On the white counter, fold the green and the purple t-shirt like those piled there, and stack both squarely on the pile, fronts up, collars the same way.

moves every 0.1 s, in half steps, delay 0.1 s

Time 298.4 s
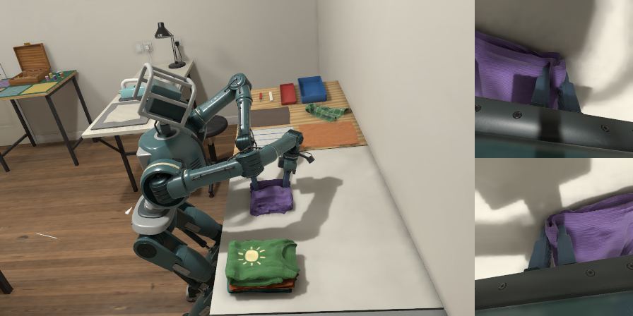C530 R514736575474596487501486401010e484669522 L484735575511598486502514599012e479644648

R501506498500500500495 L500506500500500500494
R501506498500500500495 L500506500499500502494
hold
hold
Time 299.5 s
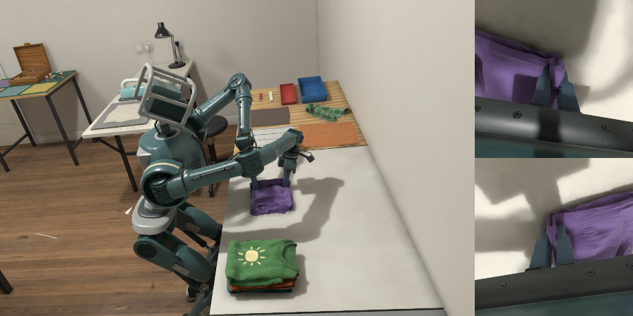C530 R514733573474596488501487401009e484667520 L484732573510599487502513599010e478642647

R500448478504502500500 L498448478504500500500
R498446478504502500500 L501446477
R499448476504500500500 L501446477504500500500e488474482
R499448476504500500500 L499450476e487476478
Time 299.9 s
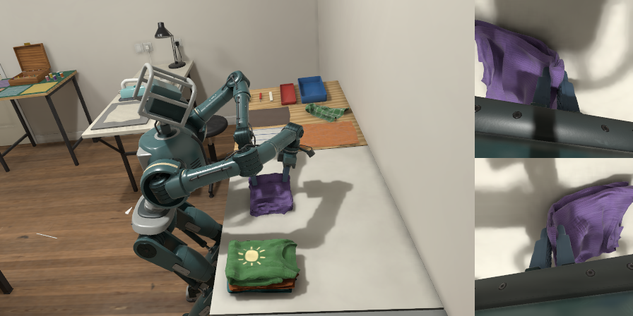C530 R514722568474596490500490400009e483661513 L484722569510599490501510599010e476638644

R498450471504500501500 L498450471504500500500e491480475
R499452470 L499452470e493484474
R500454468502500501500 L501454466502500501500e493484469
R499452465504500500500 L500452463503500499500
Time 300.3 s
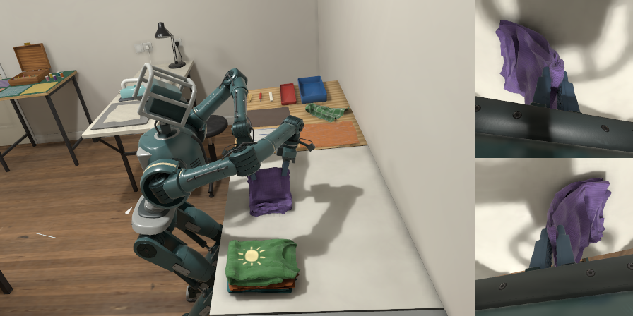C530 R513712563474596493500492400009e480656507 L483711563510599493502507600010e474634638

R500452463 L500452461504500500500
R500452461504502500500 L500452461
R500456461 L500456461502500501500
R500456461504500501500 L501456464503500499500
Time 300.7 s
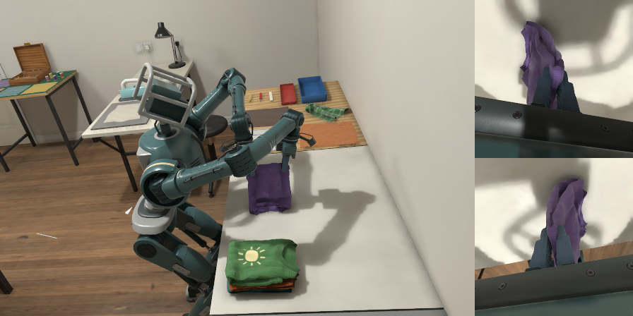C530 R513702555474597496499496400009e478652499 L483701555510599495501505600010e473631630

R500454463504502501500e484478476 L503456467504502500500
R502454462503504499500 L504454469
R505456461503506499500 L504454469503506499500
R506456459502508501500e481478482 L506454468503508499500e485492466
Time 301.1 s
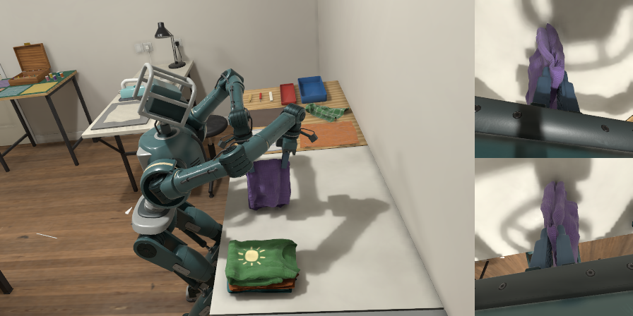C530 R514692546474597499498498400009e474648494 L484691548510599497503502600010e471630623

R507456462502510501500e479470487 L508458469503510499500e487494467
R507460466502510501500e483476489 L509462473503510499500e490496470
R507468473502508501500e489486489 L506468479502508501500e493498475
R504478478502506501500 L504476484502506501500
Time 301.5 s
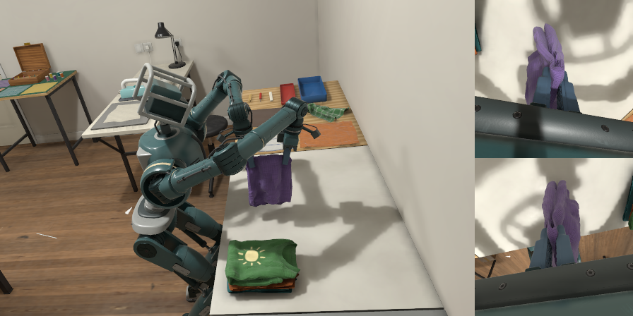C530 R515683539474596502491500400009e471643492 L485682542511599499510500600010e468629616

R503488488500504500500 L501488492
L501496498
hold
hold
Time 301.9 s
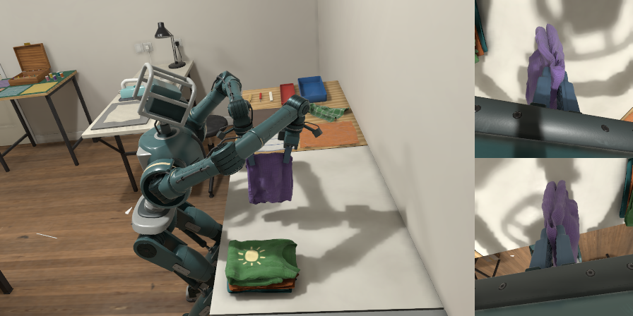C530 R515681537474596503489500401009e470643491 L485680540510599499511500599010e468629615

hold
R500500500
hold
hold
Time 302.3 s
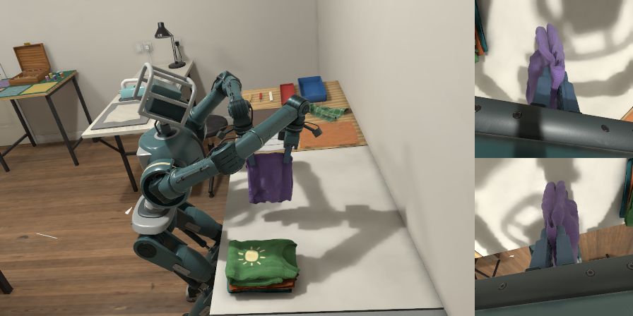C530 R515681537474596503489500401009e470643491 L485680540510599499511500599010e468629615

hold
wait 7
R500498496501508498500 L504498500500506500500
R501496492501514498500 L511496500500514500500
R500496489499518497500 L515496500500518500500
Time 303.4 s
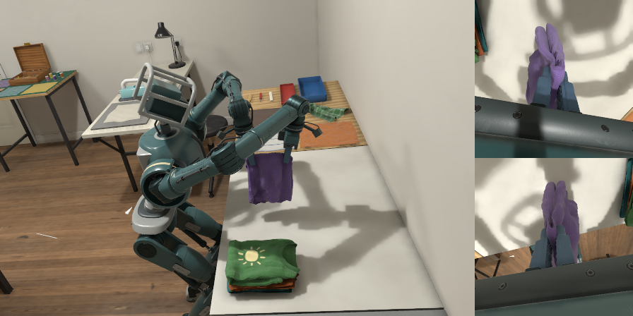C530 R515681536475597504485500401009e470643490 L486680540510599499514500599010e469629615

R500496489499520497500 L514496501500520500500
R501494486499524497500 L516494502502524501500
R502492484499526497500 L521492502502528501500
R502492484497528497500 L523494501502530501500
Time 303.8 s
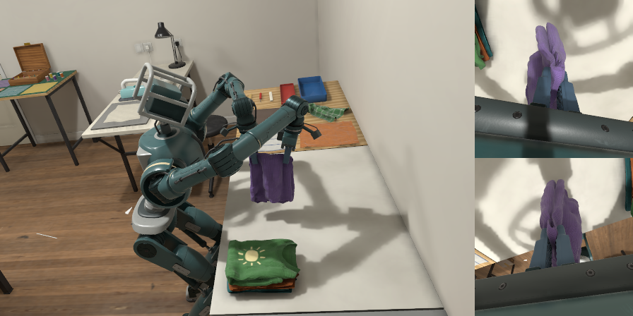C530 R516680533477597506470499405009e468642487 L490679541509600498530499595010e471632615

R500492483497532497500 L523494501499530502500
R501492481499534497500 L523492501500532500500
R502492479501534498500 L525490501500534500500
R502492479501534498500e481490482 L525492501502536501500e504508495
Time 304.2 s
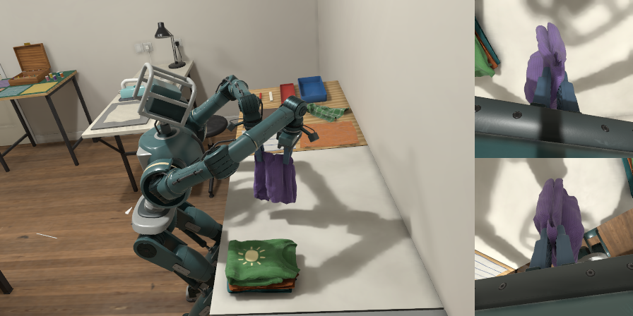C530 R516678529481598510449499414008e465641483 L495677541508600496551499586009e473635615

R502490479501536498500 L527492502500536500500
R500490478501538498500 L527490502500536500500
R500490478501538498500 L529490503500538500500
R502490479500538500500 L528490500500538500500
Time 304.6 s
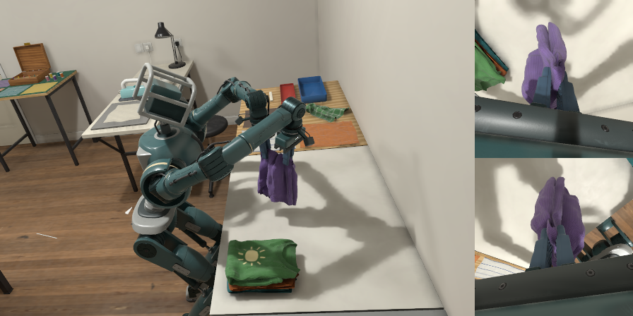C530 R516676525486598514428500431008e461640478 L500675541506600494571500570009e474637614

R502490479502536501500 L527490502500538500500
R503490477503536499500 L527492502500536500500
R503490477503536499500 L528492500498536499500
R502492479502536501500 L526492500498536499500
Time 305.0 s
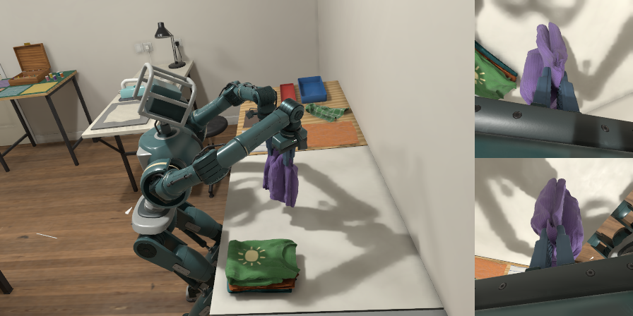C530 R517674520491598518412501452008e457639475 L506673541504600493587500549009e476640611

R501492481504534501500e481492488 L525490501498534499500
R500492483504532501500 L523492503499532497500
R500492483504530501500 L521492502499530497500
R502494484504528501500 L523492503500528500500
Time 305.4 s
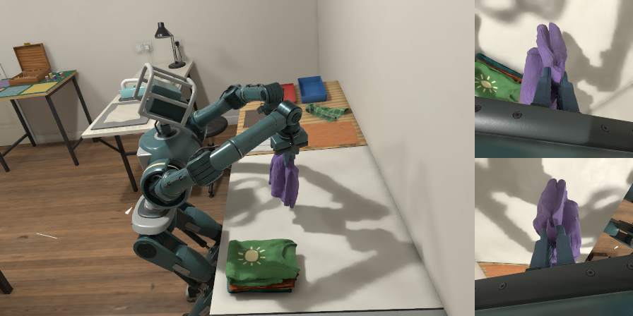C530 R517672516495597522403501475008e454638472 L511672542502600491597500526009e476642608

R502494484504526501500 L521494502500526500500
R501494486502522501500 L517494500499524497500
R501494487502520501500 L514494501499520497500
R499494491502516501500 L513496501500516500500
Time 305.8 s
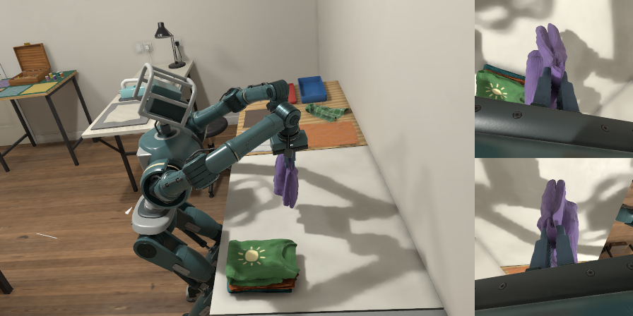C530 R517671513499597525400501492008e451638470 L516670542501599490600500508009e475643604

R501496492502514501500 L511498500500514500500
hold
hold
hold
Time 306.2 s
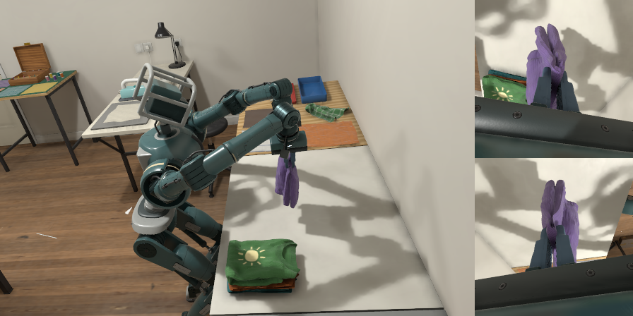C530 R517670512500597526400500500008e451638469 L517670542500599490600500500009e474644602

hold
L500498500500502500500
B500497500
B500493500
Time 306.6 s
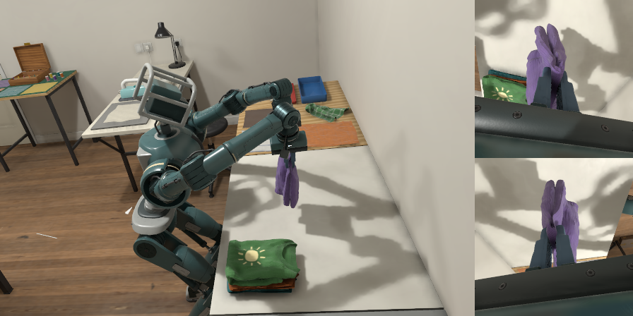C530 R517670512500597526400500500008e451638469 L517670542500599490600500500009e474644601

B499487500
R499500497502502501500 B498483500
B498478500
B499474500
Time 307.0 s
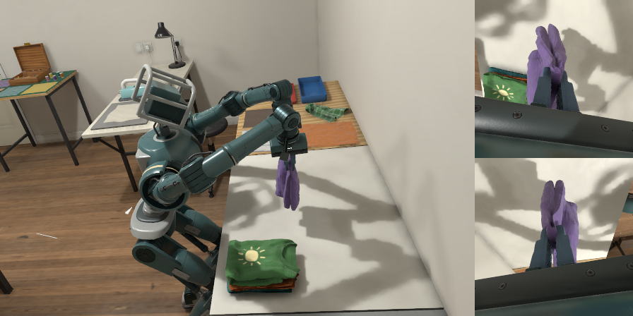C530 R516670506500597526400500500008e450639462 L516670536500599490600500500009e473644595

B498471500
B498468500
B498466500
R500500500 B498464499
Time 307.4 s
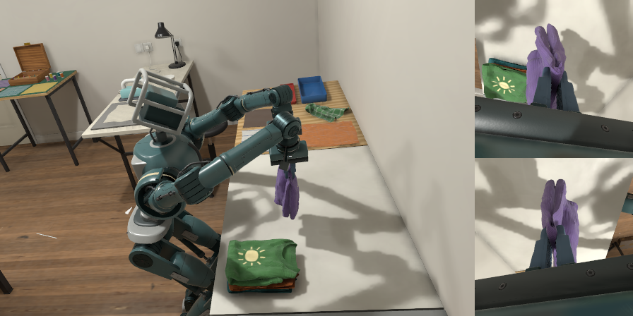C530 R515670493500596526400500500008e448639448 L515669523500599490600500500009e472644581

B497463499
B497461500
B497462500
B498462500
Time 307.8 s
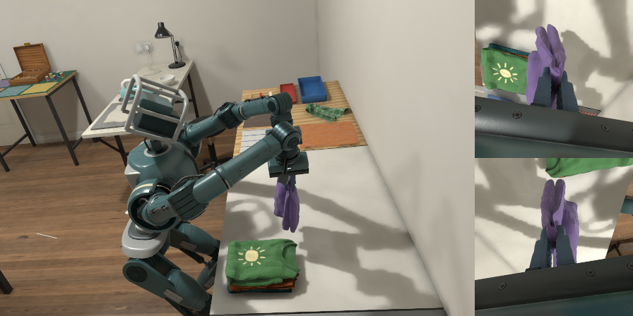C530 R513670477500596526400500501008e446639432 L513670507500599490600500500009e470644565

B498463500
B498465500
B497468500
L499500502 B498471500
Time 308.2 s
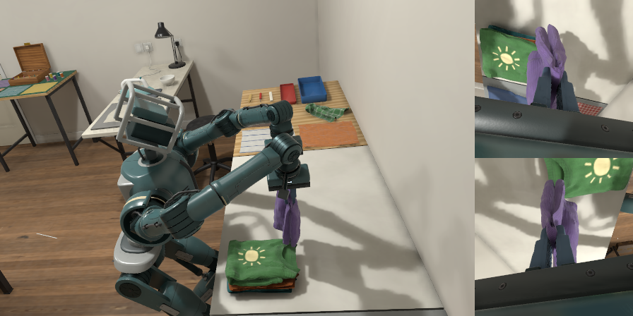C530 R512670462500596526400500501008e445639417 L512670492500599490600500500009e468644550

B498474500
B499478500
B499482500
B499486500
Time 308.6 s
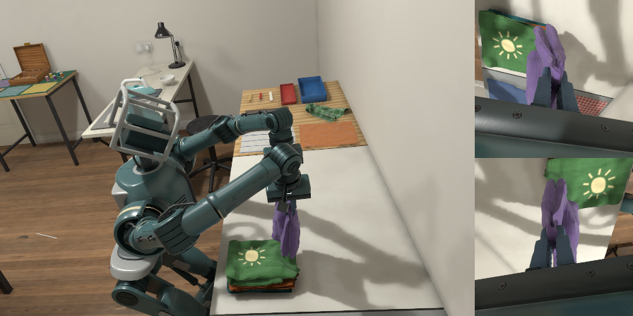C530 R510670451500596526400500501008e444639408 L510670481500599490600500500009e467644541

B499491500
hold
hold
hold
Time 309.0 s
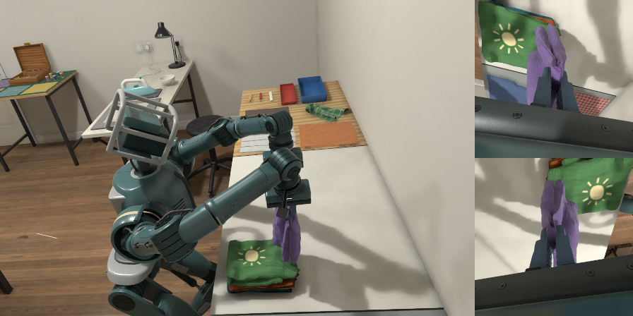C530 R510670448500596526400500501008e443639405 L510670478500599490600500500009e467644538

hold
hold
hold
hold
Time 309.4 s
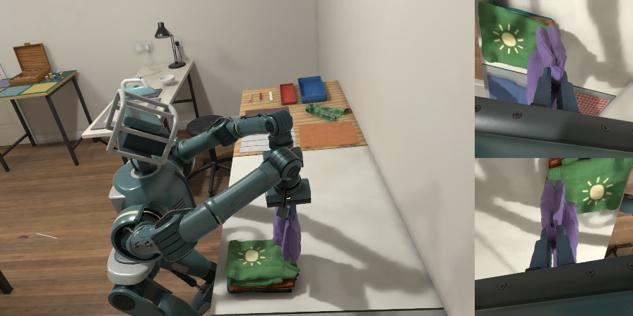C530 R510670448500596526400500501008e443639405 L510670478500599490600500500009e467644539

hold
hold
hold
hold
